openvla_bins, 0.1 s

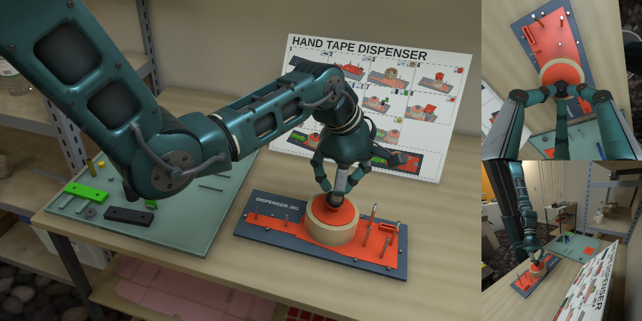R 182 55 714, 1 78 63, -96 19 -22, 21, tips 0 -19 152, 16 9 153, -16 9 153. Base. Camera 614, -1 -78 -63

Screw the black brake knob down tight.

128 128 128 128 128 128 36 128 128 128 128 128 128 128 128 128 128 128 128
